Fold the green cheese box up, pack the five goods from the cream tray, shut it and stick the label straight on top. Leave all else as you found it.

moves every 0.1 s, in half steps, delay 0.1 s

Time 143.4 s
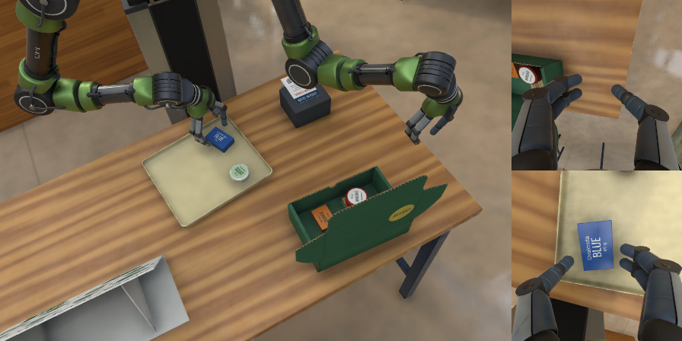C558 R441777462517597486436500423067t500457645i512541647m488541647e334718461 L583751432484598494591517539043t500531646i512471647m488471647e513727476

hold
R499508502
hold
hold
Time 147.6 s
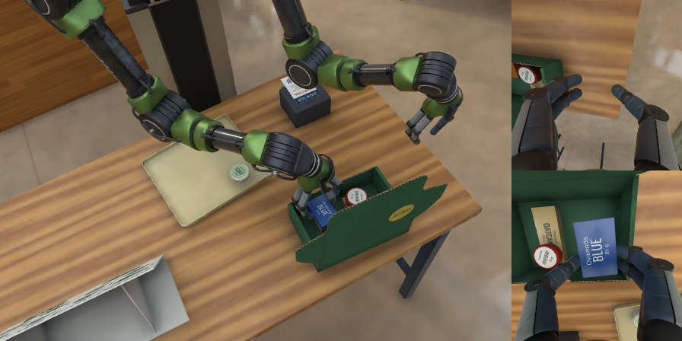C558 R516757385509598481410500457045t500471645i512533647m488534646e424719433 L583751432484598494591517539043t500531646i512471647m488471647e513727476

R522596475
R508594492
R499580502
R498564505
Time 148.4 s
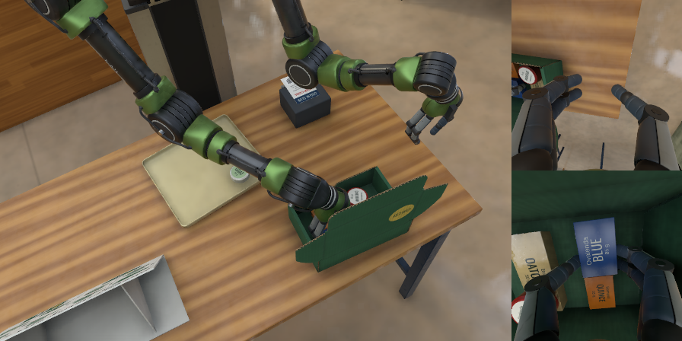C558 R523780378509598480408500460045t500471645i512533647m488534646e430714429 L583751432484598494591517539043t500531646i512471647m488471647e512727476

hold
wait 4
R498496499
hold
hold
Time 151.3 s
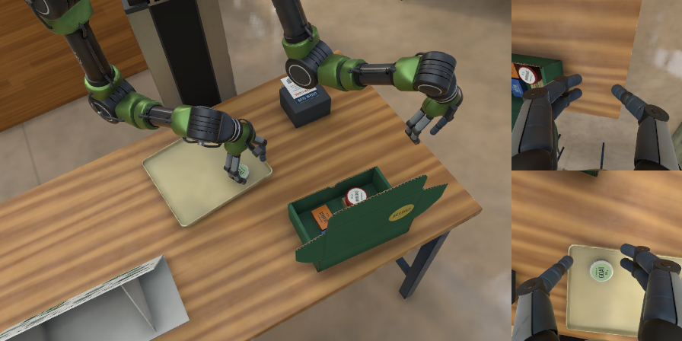C558 R468763423516598485432500427069t500456646i512542647m488542647e380732461 L583751432484598494591517539043t500531646i512471647m488471647e513727476

R450508539
R477504518500494500500
hold
hold
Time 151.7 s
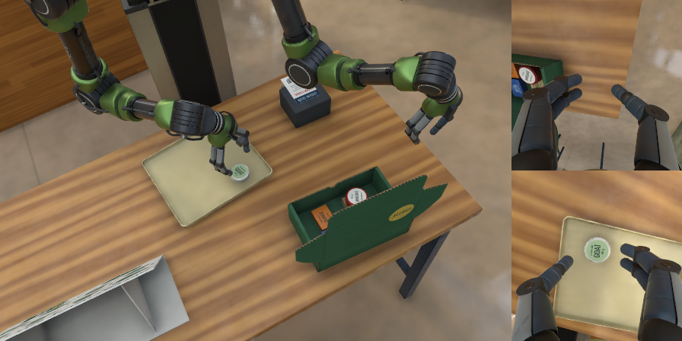C558 R460764429518597486438500422069t500456646i512542647m488542647e368730469 L583751432484598494591517539043t500531646i512471647m488471647e513727476

hold
hold
R497514503t500498500i500503500m500502500
R499530502
R499552502
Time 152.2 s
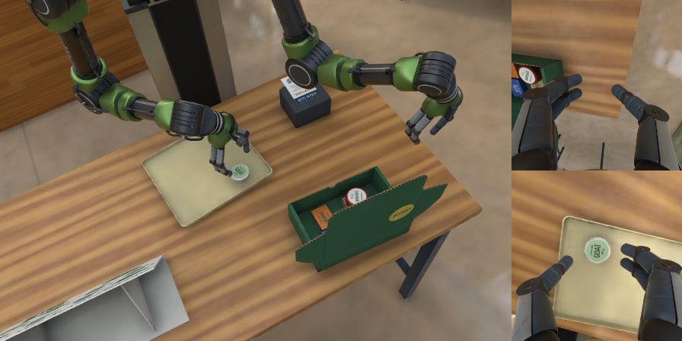C558 R460765429518597486438500422070t500455646i512543647m488543647e368730469 L583751432484598494591517539043t500531646i512471647m488471647e513727476

R499564502
R497566503
R497560503
R497546501
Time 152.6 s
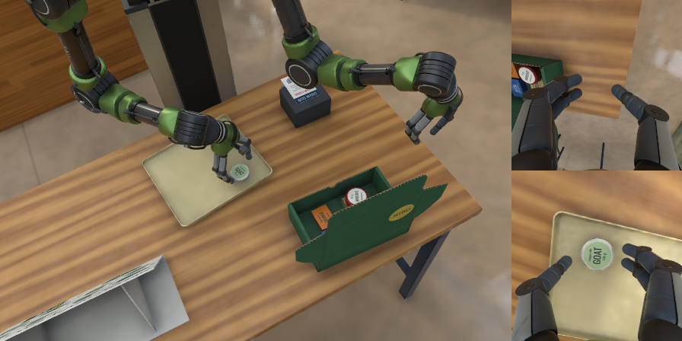C558 R460775429518597486438500422072t500455646i512544647m488544647e367730470 L583751432484598494591517539043t500531646i512471647m488471647e513727476

R497532501
R497518501
hold
Rm500501500
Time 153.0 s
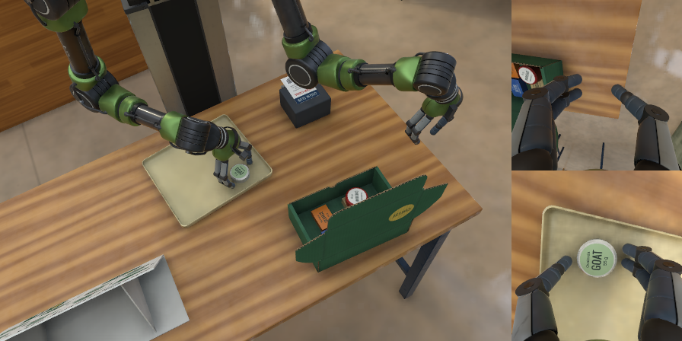C558 R460780429518597486438500422072t500455646i512544647m488544647e366729470 L583751432484598494591517539043t500531646i512471647m488471647e513727476

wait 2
Rt500504500i500495500m500495500
hold
Rt500504499i500495500
Rt500504499i500495500m500495500
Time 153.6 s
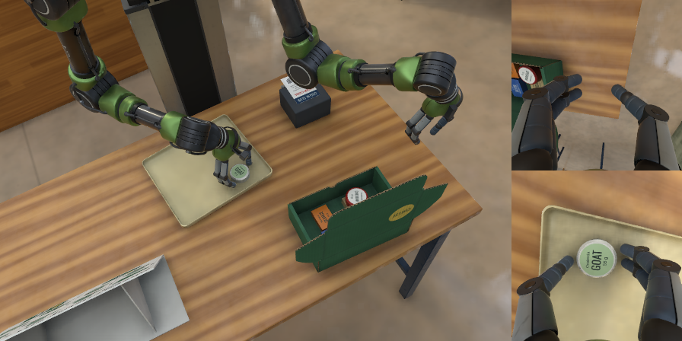C558 R460780429518597486438500422067t500458646i512541647m488543646e366729470 L583751432484598494591517539043t500531646i512471647m488471647e513727476

Rt500505500i500495500m500495500
Rt500505500i500495500m500499500
Rt500505500i500495500
Rt500505500i500495500
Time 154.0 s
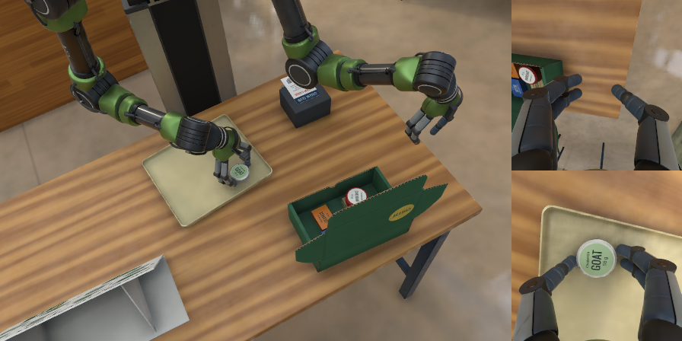C558 R460780429518597486438500422058t500463645i512535647m488542646e366729470 L583751432484598494591517539043t500531646i512471647m488471647e513727476

Rt500505500i500495500
Rt500502500i500498500m500498501
Rt500506499i500494499m500493500
Rt500511498i500490498m500489500
Rt500513497i500489497m500488499
Rt500513497i500485497
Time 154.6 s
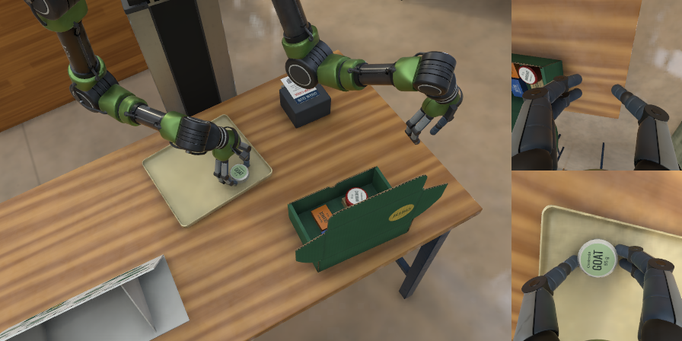C558 R460780429517597486438500422052t500467645i512534647m488539646e366729470 L583751432484598494591517539043t500531646i512471647m488471647e513727476

Rt500513497i500483497
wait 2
R499494502
R500484500
R503460499
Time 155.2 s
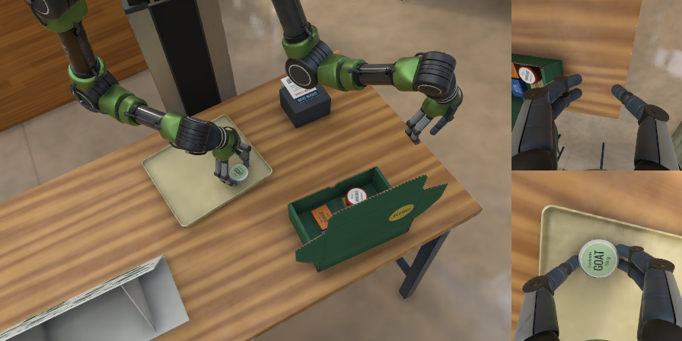C558 R460780429518597486438500422048t500469645i512534647m488535646e366729470 L583751432484598494591517539043t500531646i512471647m488471647e513727476

R511438494500502500500
R538424482500508500500
R574422465501514503500
R614430445501522503500
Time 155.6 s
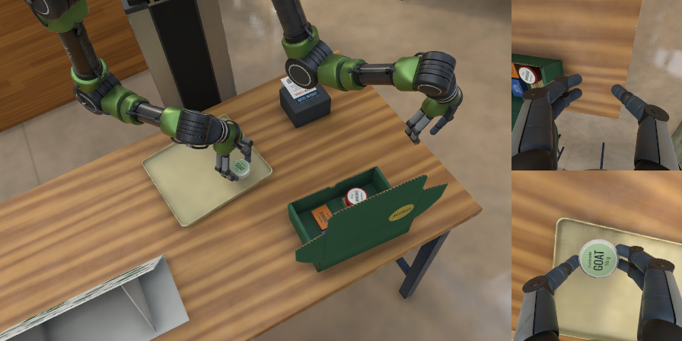C558 R463771427517597486436500423048t500469645i512534647m488535646e369730468 L583751432484598494591517539043t500531646i512471647m488471647e513727476

R639442432500526504500
R654450423501528503500
R659454421499528502500
R661458422500528500500
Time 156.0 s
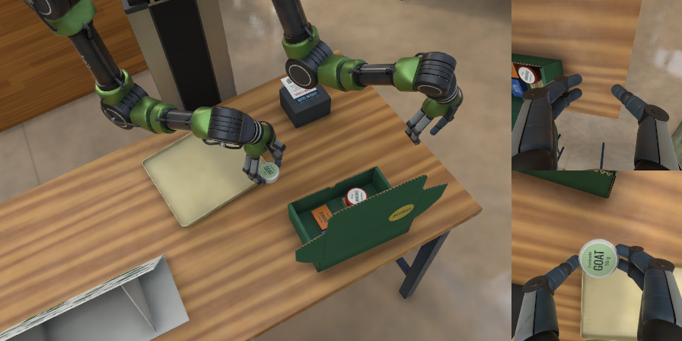C558 R486762416513598484426499433048t500469645i512534647m488535646e390731455 L583751432484599494591517539043t500531646i512471647m488471647e513727476

R661464422498528499500
R662472420499528497500
R662480420499526497500
R662488418498526495500
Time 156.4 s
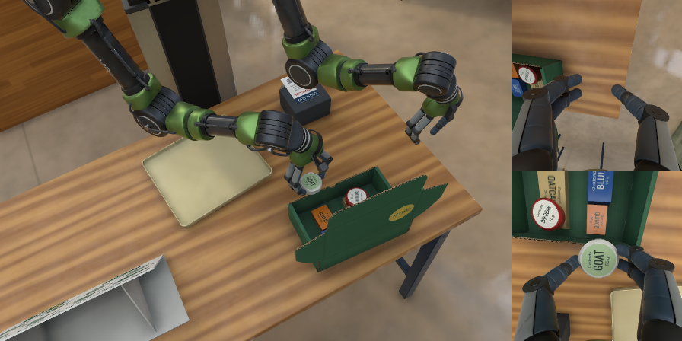C558 R513756403509598482416498446048t500469645i512534647m488535646e415725442 L583751432484599494591517539043t500531646i512471647m488471647e513727476

R657500420498524495500
R635522430496520494500
R605544445496516494500
R563566466
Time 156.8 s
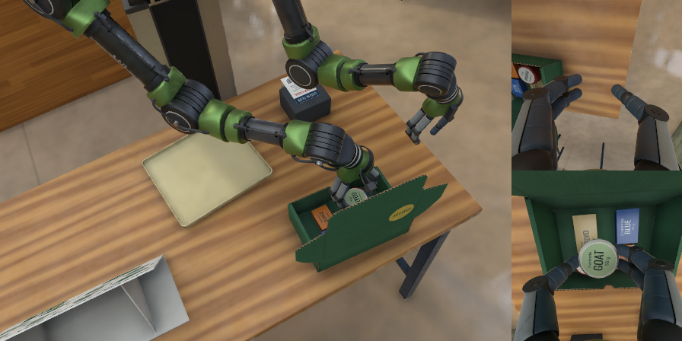C558 R538758390508598481409499458048t500469645i512534647m488535646e438710432 L583751432484598494591517539043t500531646i512471647m488471647e512727476

R529576484
R507574494499502497500
R498562499
R496544500
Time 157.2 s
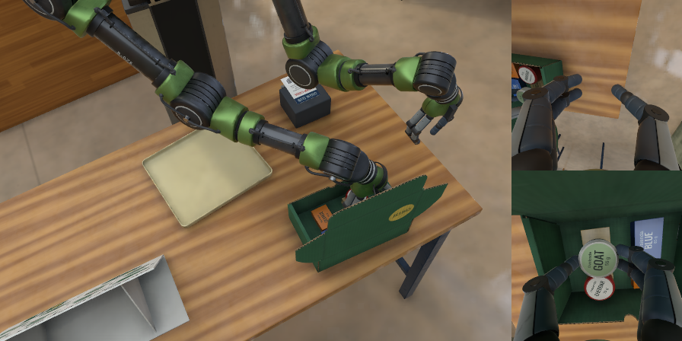C558 R545769387508598480408500461048t500469645i512534647m488535646e446701428 L583751432484598494591517539043t500531646i512471647m488471647e512727476

R495526502
R497512501
hold
hold
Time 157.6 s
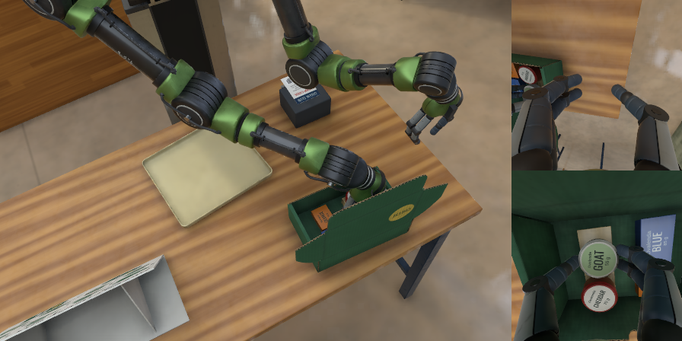C558 R545774387509598480408500461048t500469645i512534647m488535646e447700428 L583751432484598494591517539043t500531646i512471647m488471647e512727476

hold
R497494501t500509498i500487497m500497500 L486498483t500504500i500496500m500496500
R497490501t500503499i500495499m500499500 L473498462t500510500i500490500m500490500
R497476501t500499500i500501500m500501500 L453498427
R496460500t500498500i500502500m500502500 L441498405
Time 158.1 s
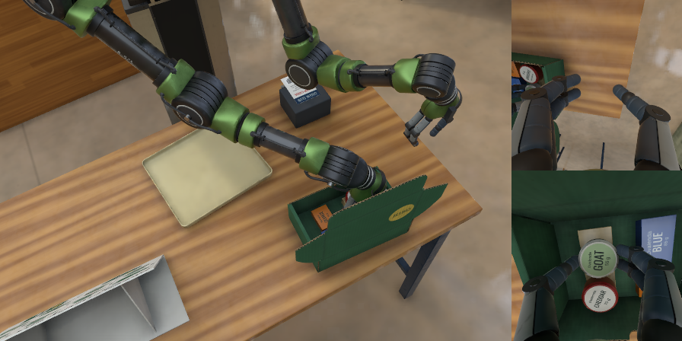C558 R545774387509597480408500461049t500468645i512534647m488535646e447700428 L582751429484598494591517539050t500535646i512467647m488467647e512727476

R495434502497498501500t500497500i500503500m500504500 L441498405
R490416502493496501500t500496500i500504500m500505500 L450498424
R478410506481486505500t500494500 L469498456
R465414506468476508500m500501501 L485496480
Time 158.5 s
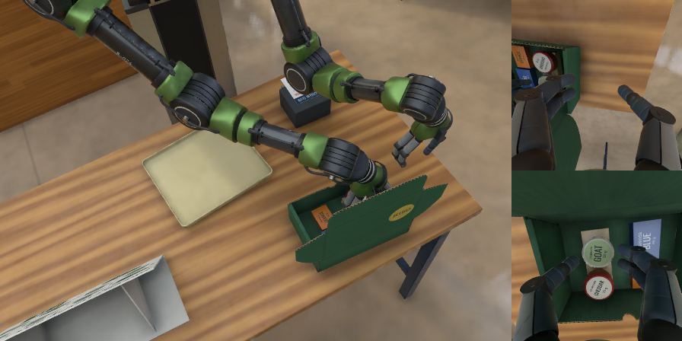C558 R544765387509597478408500460056t500465645i512537647m488538646e445703429 L573751414484599494591517539062t500540646i512461647m488462647e511725470

R448428504455462513500t500496501
R438440497446452518500
R430450489442446523500 L497498501
R431454483445446526500
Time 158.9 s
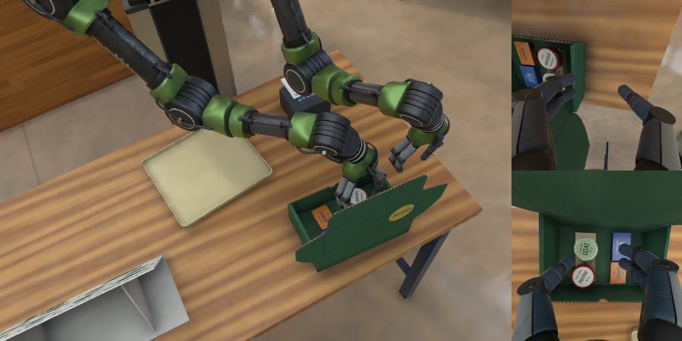C558 R538752387510591459418484446063t500459646i512539647m488540647e439710434 L572751412484598494591517539062t500540646i512461647m488461647e511725469

R442462483455456524500
R457472488468466519500
R475482493482480512500
hold
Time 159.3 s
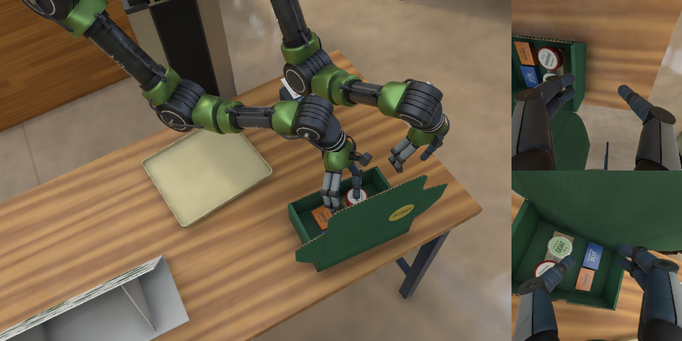C558 R528745383513578439438459434063t500459646i512539647m488539647e432716438 L571751412484598494591517539062t500540646i512461647m488461647e511725469

R494496499497498503500
hold
R497500501
hold
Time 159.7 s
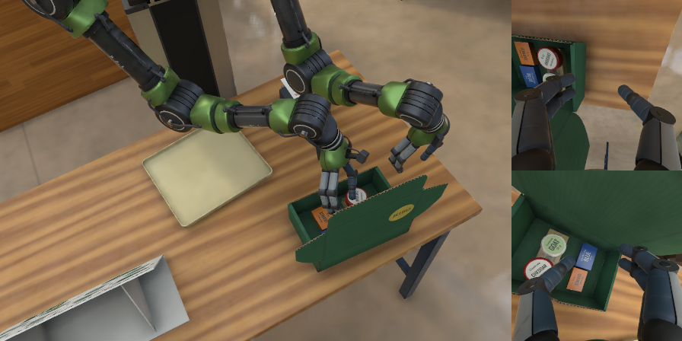C558 R527745383513576437442454433063t500459646i512539647m488539647e432716439 L572751412484598494591517539062t500540646i512461647m488461647e511725469

R497494501 L497494501
R497482501e503482499 L497482501e501484498
R497464501e503464499 L497464501e501466498
R499446502e503448499 L497446501e502450496
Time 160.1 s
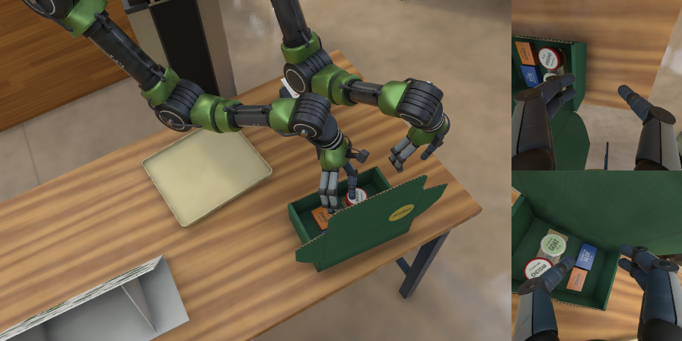C558 R527743383513576437442454433063t500459646i512539647m488539647e432716439 L572750412484598494591517539062t500540646i512461647m488461647e511725469

R497432501e505442498 L497432501e504444495
R497436501e503442497 L497436501e504444495
R497440501e503444499 L497440501e503444497
R497444501e503444499 L497444501e501444498
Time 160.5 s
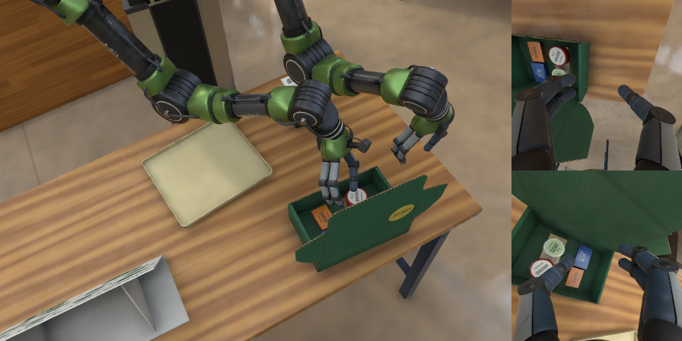C558 R527733383513576437442454433063t500459646i512539647m488539647e432707438 L572740412484599494591517538062t500540646i512461647m488461647e512716468

R497444501e503444499 L497444501e501444498
R497448501e500444500 L497448503e500446500
R497460501e500450500 L497460503e499450502
hold
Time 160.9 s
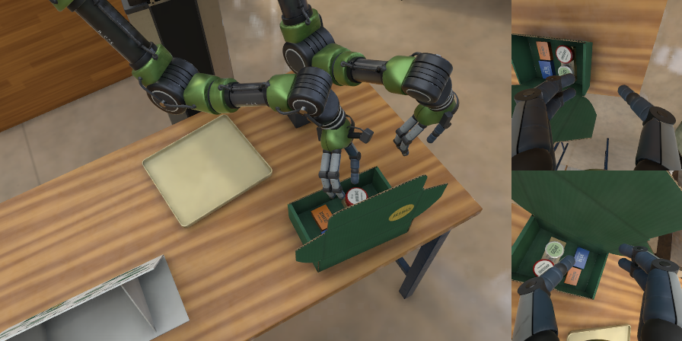C558 R527725383513576437442454433063t500459646i512539647m488539647e432698438 L572731412484598494591517538062t500540646i512461647m488461647e512707468

hold
hold
hold
hold
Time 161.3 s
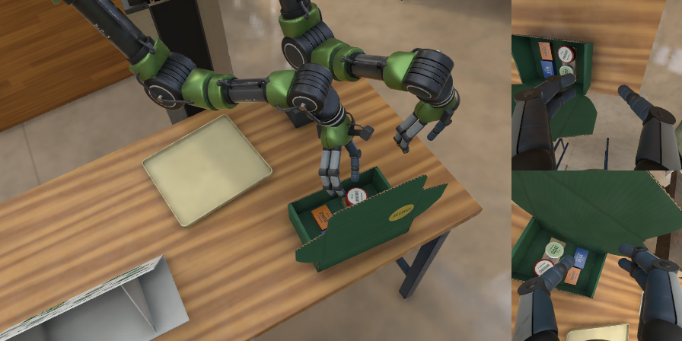C558 R527723383513576437442454433063t500459646i512539647m488539647e432694439 L571729412484598494591517539062t500540646i512461647m488461647e511703469

B496504500
B487514500
B476526500
B468535501
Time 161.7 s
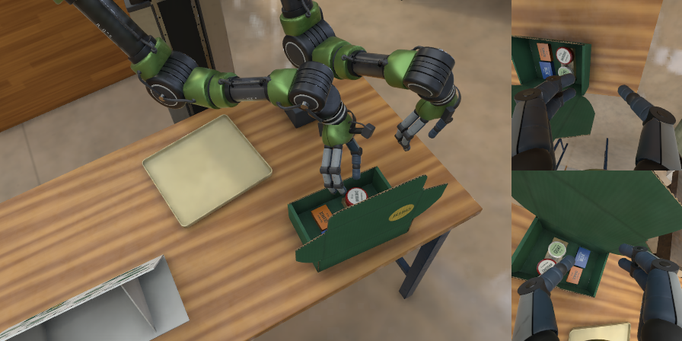C558 R528723385513577437441455433063t500459646i512539647m488539647e433694441 L573729415484599494591517539062t500540646i512461647m488461647e513704472

B465538501
B467535501
B475527500
L492498488 B486515500
